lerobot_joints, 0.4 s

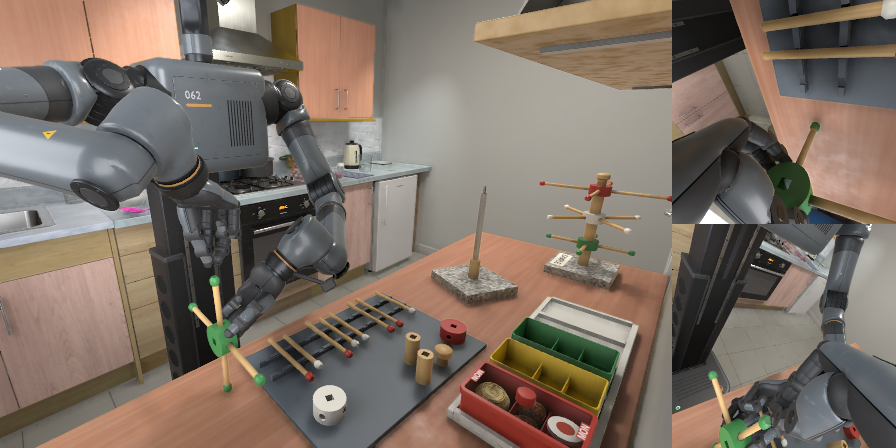R joints 35 81 -46 106 -59 79 87, 400 -211 269, 0 1 -100, -46 89 1, 0, tips 16 39 124, 24 50 125, 6 50 124, -13 41 62. L joints 29 11 -49 74 -103 67 -16, 404 -199 117, 16 -94 -30, 72 -9 69, 46, tips 17 -14 123, 26 -76 125, 6 -76 124, -14 -43 56. Torso joints 832. Base. Camera 872 -457 474, -62 72 -30, 76 65 0
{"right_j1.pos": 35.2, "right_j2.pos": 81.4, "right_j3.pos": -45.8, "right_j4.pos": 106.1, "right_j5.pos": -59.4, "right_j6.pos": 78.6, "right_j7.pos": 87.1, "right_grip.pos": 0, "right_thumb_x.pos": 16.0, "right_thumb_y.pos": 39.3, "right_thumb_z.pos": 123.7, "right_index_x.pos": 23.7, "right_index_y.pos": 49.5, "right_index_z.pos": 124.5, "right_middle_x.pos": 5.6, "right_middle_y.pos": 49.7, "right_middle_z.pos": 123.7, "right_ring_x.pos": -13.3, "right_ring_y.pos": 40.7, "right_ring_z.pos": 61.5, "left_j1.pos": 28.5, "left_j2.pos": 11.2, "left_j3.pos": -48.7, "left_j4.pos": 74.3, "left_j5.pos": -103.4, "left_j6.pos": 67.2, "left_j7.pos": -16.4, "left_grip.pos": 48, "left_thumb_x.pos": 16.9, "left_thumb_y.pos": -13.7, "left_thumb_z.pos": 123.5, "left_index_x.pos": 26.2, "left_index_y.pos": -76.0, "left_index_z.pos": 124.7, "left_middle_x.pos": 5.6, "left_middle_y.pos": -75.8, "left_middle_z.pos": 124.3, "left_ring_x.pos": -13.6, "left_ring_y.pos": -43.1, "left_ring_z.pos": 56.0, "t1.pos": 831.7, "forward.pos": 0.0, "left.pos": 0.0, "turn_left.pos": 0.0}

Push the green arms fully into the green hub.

{"right_j1.pos": 37.9, "right_j2.pos": 77.4, "right_j3.pos": -45.2, "right_j4.pos": 105.5, "right_j5.pos": -56.0, "right_j6.pos": 76.2, "right_j7.pos": 94.2, "right_grip.pos": 0, "right_thumb_x.pos": 16.0, "right_thumb_y.pos": 42.5, "right_thumb_z.pos": 122.8, "right_index_x.pos": 23.6, "right_index_y.pos": 50.9, "right_index_z.pos": 124.3, "right_middle_x.pos": 5.6, "right_middle_y.pos": 48.8, "right_middle_z.pos": 123.8, "right_ring_x.pos": -13.3, "right_ring_y.pos": 40.7, "right_ring_z.pos": 63.6, "left_j1.pos": 26.1, "left_j2.pos": 19.7, "left_j3.pos": -48.4, "left_j4.pos": 88.0, "left_j5.pos": -105.6, "left_j6.pos": 65.9, "left_j7.pos": -17.8, "left_grip.pos": 32, "left_thumb_x.pos": 22.0, "left_thumb_y.pos": -55.8, "left_thumb_z.pos": 110.5, "left_index_x.pos": 26.1, "left_index_y.pos": -55.6, "left_index_z.pos": 119.7, "left_middle_x.pos": 4.6, "left_middle_y.pos": -54.8, "left_middle_z.pos": 117.3, "left_ring_x.pos": -13.5, "left_ring_y.pos": -43.2, "left_ring_z.pos": 55.9, "t1.pos": 831.8, "forward.pos": 0.0, "left.pos": 0.0, "turn_left.pos": 0.0}
